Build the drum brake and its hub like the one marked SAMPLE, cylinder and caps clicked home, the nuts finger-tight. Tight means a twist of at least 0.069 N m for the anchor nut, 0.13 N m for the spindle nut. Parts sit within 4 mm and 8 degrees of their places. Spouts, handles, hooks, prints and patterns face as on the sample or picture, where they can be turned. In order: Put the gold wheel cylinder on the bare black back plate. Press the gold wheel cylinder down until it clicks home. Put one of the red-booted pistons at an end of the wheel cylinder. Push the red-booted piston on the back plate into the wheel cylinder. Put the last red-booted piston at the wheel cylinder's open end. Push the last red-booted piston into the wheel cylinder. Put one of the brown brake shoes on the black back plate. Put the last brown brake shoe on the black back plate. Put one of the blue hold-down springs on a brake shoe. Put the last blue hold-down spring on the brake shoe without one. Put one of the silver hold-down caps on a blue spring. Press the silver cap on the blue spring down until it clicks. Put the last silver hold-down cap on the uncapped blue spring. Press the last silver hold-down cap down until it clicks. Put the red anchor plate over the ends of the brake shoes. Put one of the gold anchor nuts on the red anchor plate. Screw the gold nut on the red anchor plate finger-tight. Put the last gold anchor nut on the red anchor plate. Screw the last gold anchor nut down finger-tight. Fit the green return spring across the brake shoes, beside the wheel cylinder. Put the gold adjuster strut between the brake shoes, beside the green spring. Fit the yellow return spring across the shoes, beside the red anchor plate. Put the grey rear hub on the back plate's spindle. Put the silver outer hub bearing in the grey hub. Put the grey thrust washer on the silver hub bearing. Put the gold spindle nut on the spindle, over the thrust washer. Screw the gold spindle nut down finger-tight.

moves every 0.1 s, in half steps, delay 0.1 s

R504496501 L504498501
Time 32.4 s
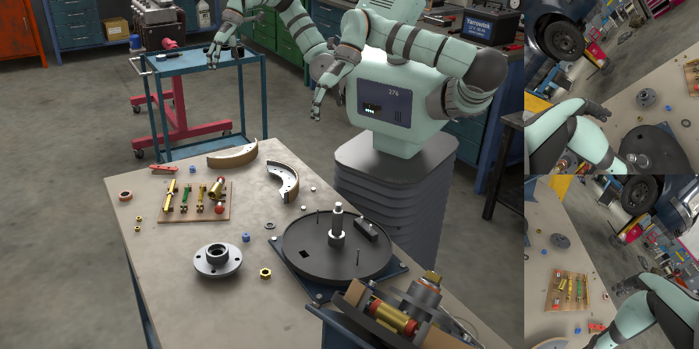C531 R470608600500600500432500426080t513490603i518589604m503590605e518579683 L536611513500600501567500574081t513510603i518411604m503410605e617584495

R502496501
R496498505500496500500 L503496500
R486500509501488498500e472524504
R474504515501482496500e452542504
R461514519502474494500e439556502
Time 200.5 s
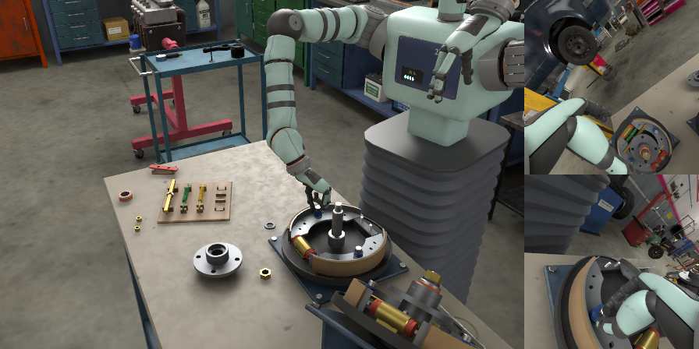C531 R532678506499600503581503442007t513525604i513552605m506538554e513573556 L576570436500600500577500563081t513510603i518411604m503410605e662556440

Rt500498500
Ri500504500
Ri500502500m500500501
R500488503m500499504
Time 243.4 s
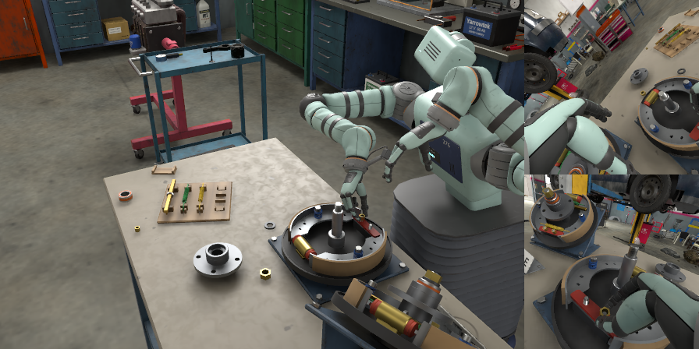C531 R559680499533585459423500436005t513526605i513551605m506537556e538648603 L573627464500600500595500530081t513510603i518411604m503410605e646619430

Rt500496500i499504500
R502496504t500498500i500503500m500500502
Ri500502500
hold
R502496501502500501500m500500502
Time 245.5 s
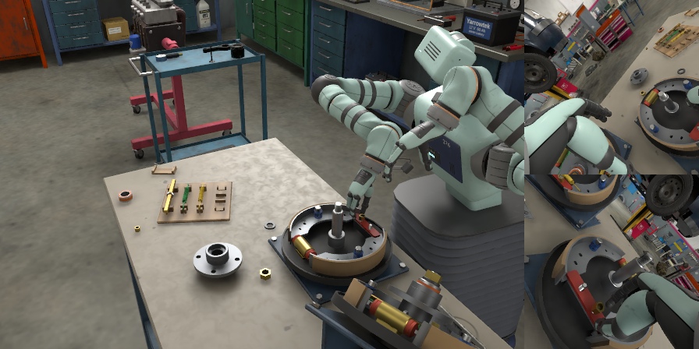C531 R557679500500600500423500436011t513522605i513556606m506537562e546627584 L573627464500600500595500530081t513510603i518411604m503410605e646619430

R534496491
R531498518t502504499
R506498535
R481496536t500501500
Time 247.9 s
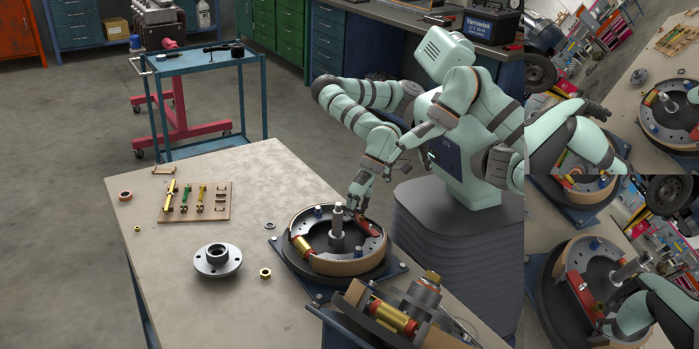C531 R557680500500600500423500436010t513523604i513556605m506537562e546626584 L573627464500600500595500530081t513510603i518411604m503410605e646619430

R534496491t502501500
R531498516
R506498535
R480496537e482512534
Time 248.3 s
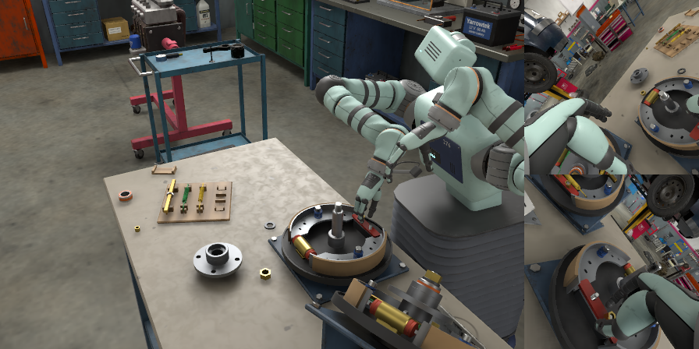C531 R562680498500600500423500436011t512523605i513555605m506537562e548625580 L573627464500600500595500530081t513510603i518411604m503410605e646619430

R469498514
R473498490
R497496470
R521498468
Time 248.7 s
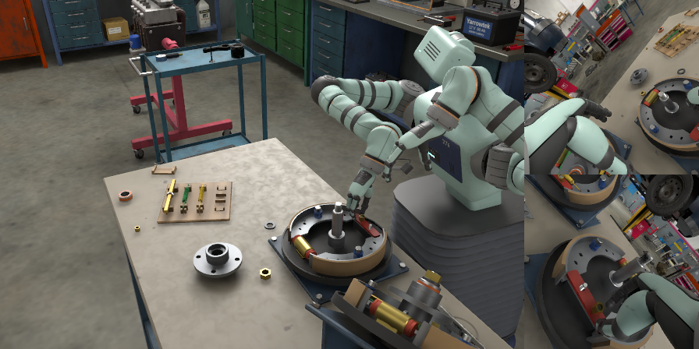C531 R557680501500600500423500436010t512523605i513556605m506537562e545627584 L573627464500600500595500530081t513510603i518411604m503410605e646619430

R534498491
R530496517
R506496535
R481498536
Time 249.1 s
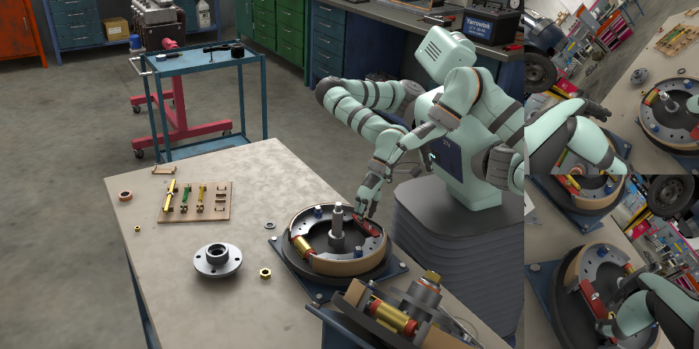C531 R562680498500600500423500436011t512522605i513555605m506537562e548626580 L573627464500600500595500530081t513510603i518411604m503410605e646619430

R469498514
R473496490
R496496472
R521498468
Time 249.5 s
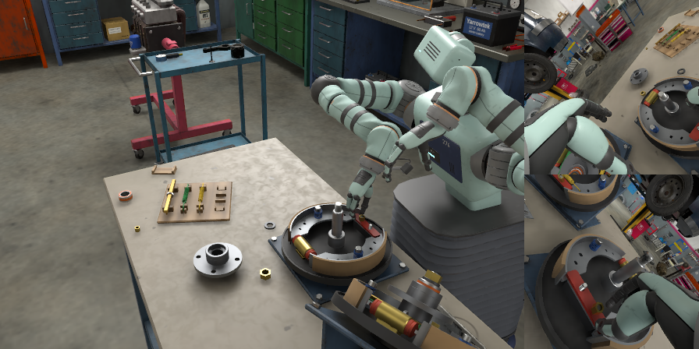C531 R557680500500600500423500436010t513523605i513556605m506537562e546627584 L573627464500600500595500530081t513510603i518411604m503410605e646619430

R534498491
R531498516
R506498535
R483496537
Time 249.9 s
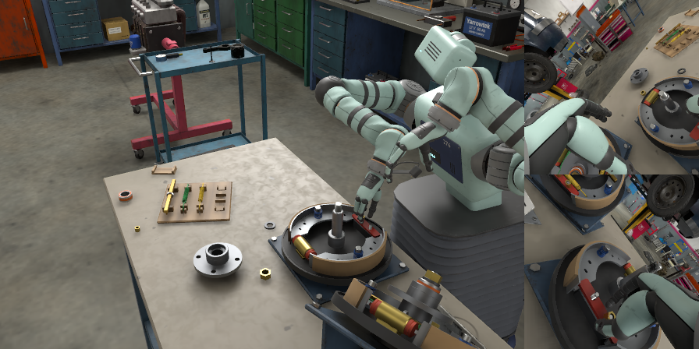C531 R562680497500600501423500436011t512522605i513555605m506537562e548626580 L573627464500600500595500530081t513510603i518411604m503410605e646619430

R469498514
R471496488
R496496472
R523498470
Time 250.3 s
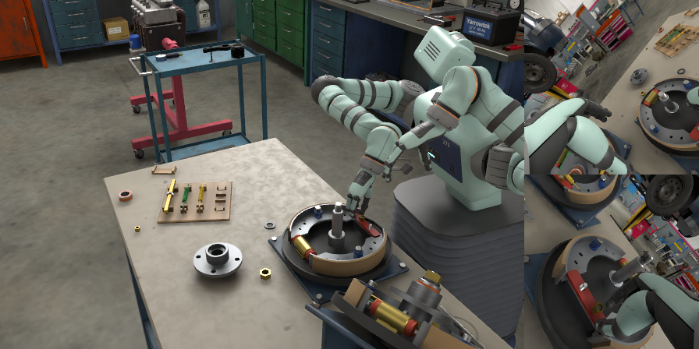C531 R557680500500600500423500436010t513523605i513556605m506537562e546627584 L573627464500600500595500530081t513510603i518411604m503410605e646619430

R534498491
R531498516t503504500
R506496535t501501500
R483496537
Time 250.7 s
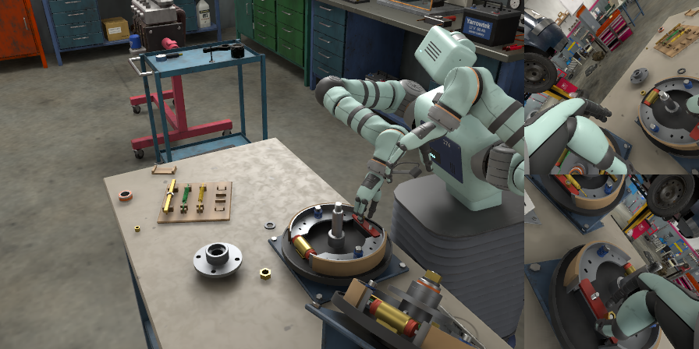C531 R562680498500600500423500436010t512523605i513555605m506537562e548626580 L573627464500600500595500530081t513510603i518411604m503410605e646619430

R469498514
R469496492i500496499
R482496487i500499500
hold
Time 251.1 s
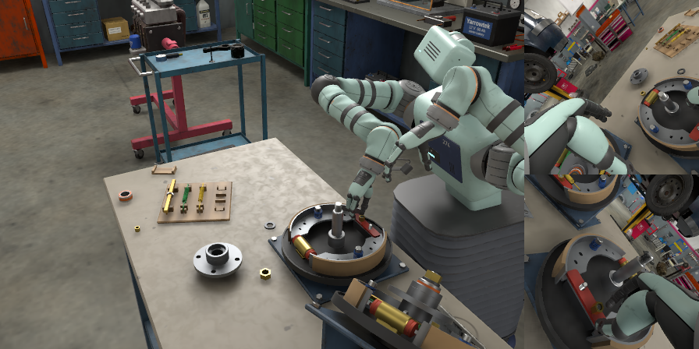C531 R556680501500600500423500436010t513523605i513556605m506537562e545627584 L573627464500600500595500530081t513510603i518411604m503410605e646619430

hold
hold
R515498486
R529498474
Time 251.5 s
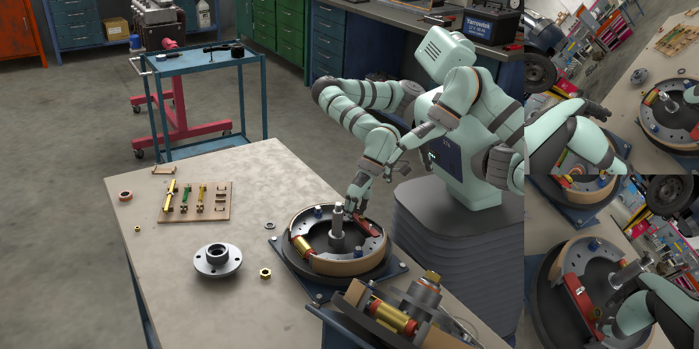C531 R556680500500600500423500436011t512523605i513556606m506537562e546627584 L573627464500600500595500530081t513510603i518411604m503410605e646619430

R534496491
R531496516t503504500
R508496533t501502500
R483496537
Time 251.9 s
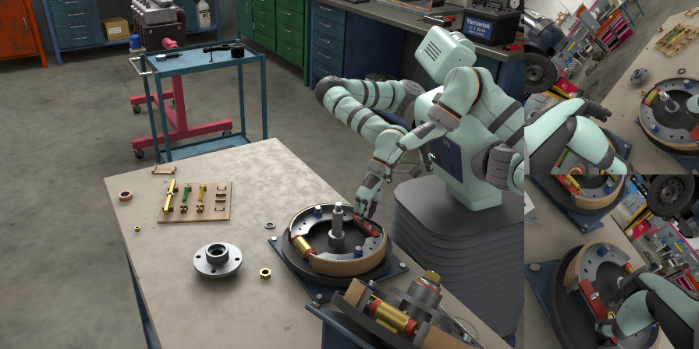C531 R562680498500600500423500436011t513522605i513555606m506537562e548625580 L573627464500600500595500530081t513510603i518411604m503410605e646619430

R468498516
R470498490i500496499e494524498
R497496470
R524498468
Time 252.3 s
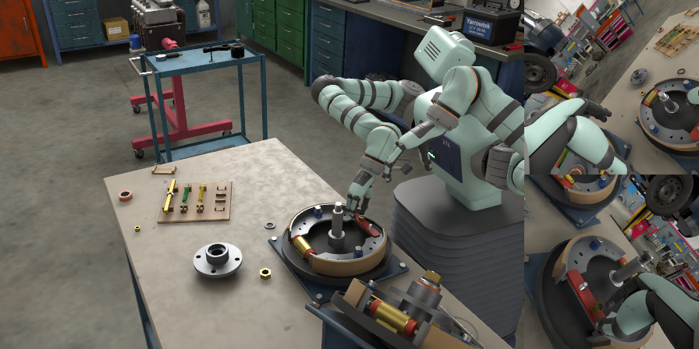C531 R557680501500600500423500436010t513523605i513556606m506537562e545627584 L573626464500600500595500530081t513510603i518411604m503410605e646619430

R534498491
R530498517t503503499i500501500
R506496535
R481496536
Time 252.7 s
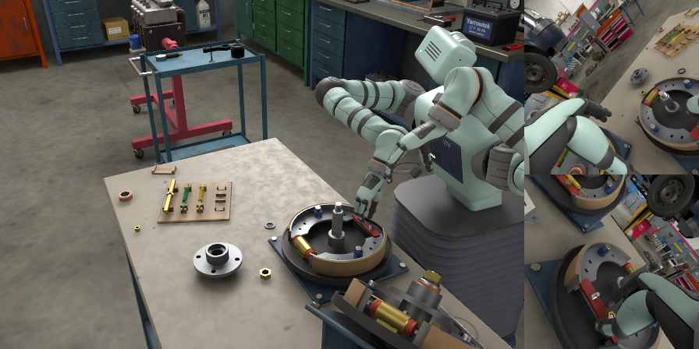C531 R562680498500600500423500436010t513523605i513555605m506537562e547626580 L573627464500600500595500530081t513510603i518411604m503410605e646619430

R469498514i500497500
R471498488
R496498472
R523498470
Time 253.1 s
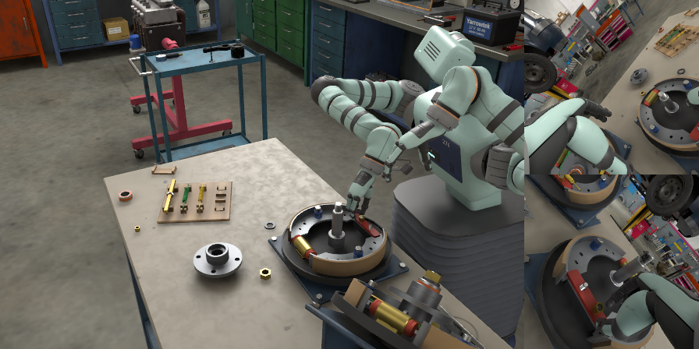C531 R557680500500600500423500436010t513523604i513556606m506537562e545627584 L573627464500600500595500530081t513510603i518411604m503410605e646619430

R534496491t502501500
R531496516
R506496535
R480498537
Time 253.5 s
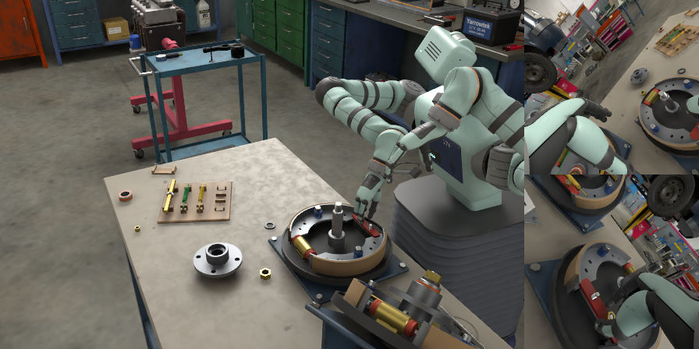C531 R562680497500600501423500436011t513522604i513555606m506537562e548626580 L573627464500600500595500530081t513510603i518411604m503410605e646619430

R469498514
R473496490i500496499
R497496470
R522498467
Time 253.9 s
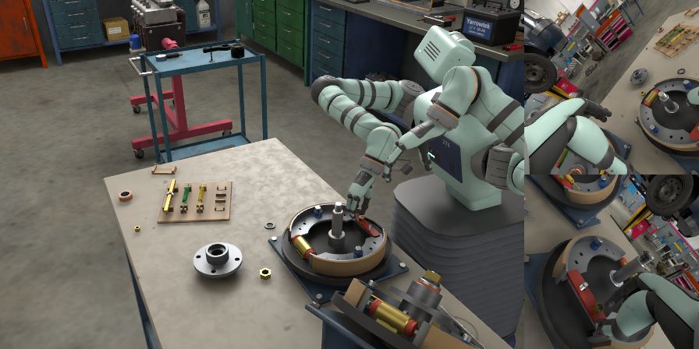C531 R557680501500600500423500436011t513523604i513556606m506537562e545627584 L573627464500600500595500530081t513510603i518411604m503410605e646619430

R534498491
R531498516t505504500
R506496535t501502500
R481496538
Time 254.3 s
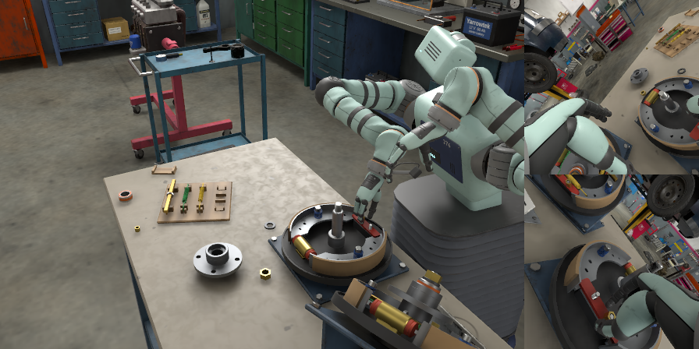C531 R562680498500600501423500436011t513522604i513555605m506537562e548626580 L573627464500600500595500530081t513510603i518411604m503410605e646619430

R468498516
R472498491
R496496472
R522498467
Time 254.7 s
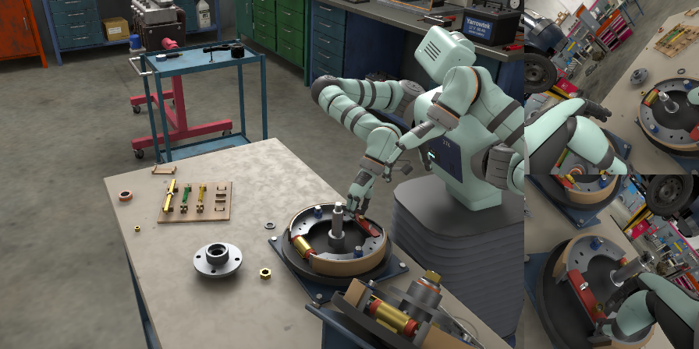C531 R557680501500600500423500436010t513523604i513556605m506537562e545627584 L573627464500600500595500530081t513510603i518411604m503410605e646619430

R534498491
R534496515t506504500
R508496533t502502500
R480496537
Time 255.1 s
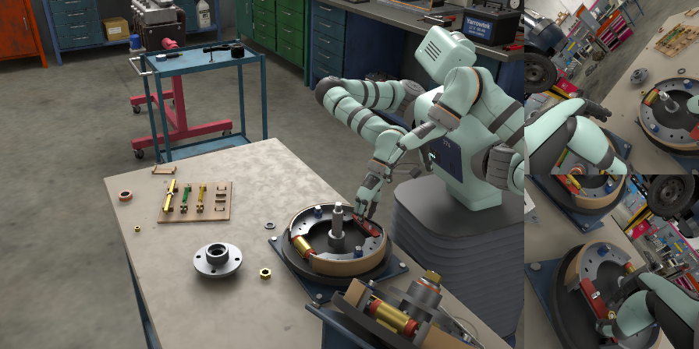C531 R562680498500600500423500436010t512523605i513555605m506537562e548626580 L573627464500600500595500530081t513510603i518411604m503410605e646619430

R468498516
R470498493t500499500i499495499
R496498472i500499500
R522498467
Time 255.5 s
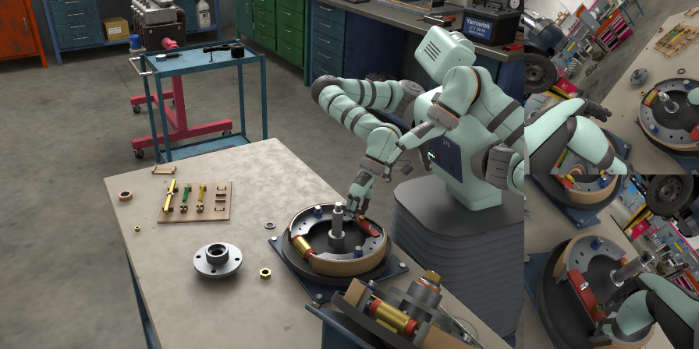C531 R557680501500600500423500436010t513524605i513555605m506537562e545627584 L573627464500600500595500530081t513510603i518411604m503410605e646619430

R534496488t501501500e508504479
R532496514
R506498535
R481498538
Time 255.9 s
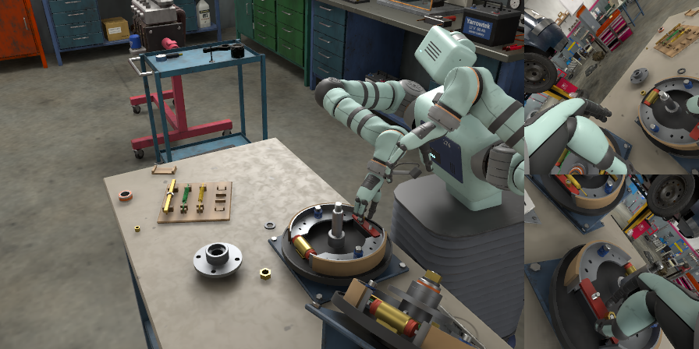C531 R562681498500600500423500436011t512522605i513556606m506537562e547627580 L573627464500600500595500530081t513510603i518411604m503410605e646619430

R468498516
R472496491i499495499
R496496472i499499500
R522498467
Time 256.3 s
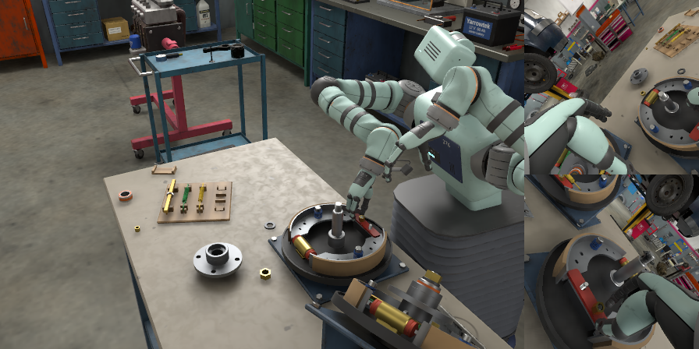C531 R557680501500600500423500436010t513523605i513556606m506537562e545628584 L573627464500600500595500530081t513510603i518411604m503410605e646619430

R534498491
R532496517t506504500
R508496533t502502500
R481496536
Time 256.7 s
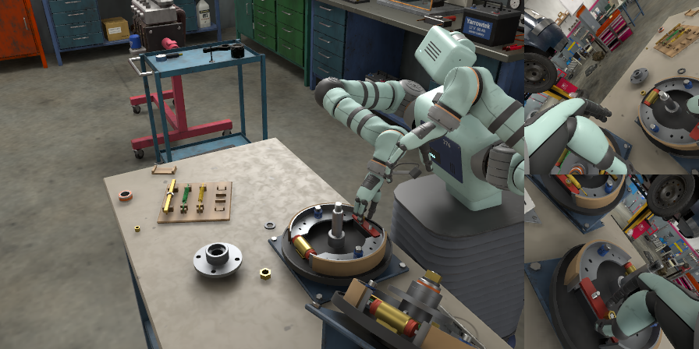C531 R562681498500600501423500436011t512522605i512556606m506537562e547626580 L573627464500600500595500530081t513510603i518411604m503410605e646619430

R468498516
R472498491i500496499
R496498472
R521496468
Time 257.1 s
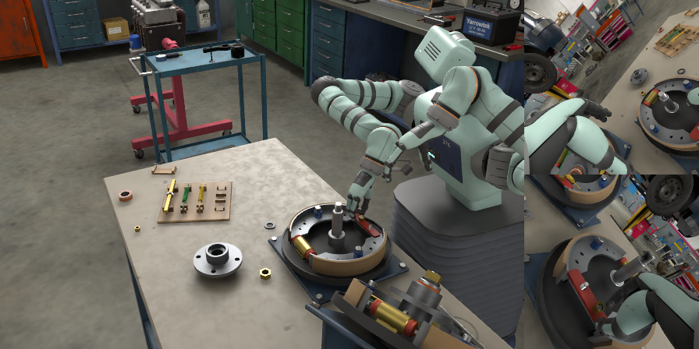C531 R557681501500600500423500436010t513523605i512556606m506537562e545628584 L573627464500600500595500530081t513510603i518411604m503410605e646619430

R533496490
R533496512
R508496519
R482496514
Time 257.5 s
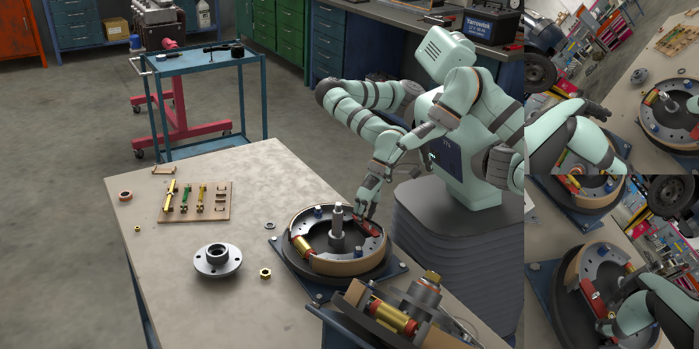C531 R562681498500600501423500436010t513523605i513555605m506537562e548626580 L573627464500600500595500530081t513510603i518411604m503410605e646619430

R482498507
R495498504
hold
hold
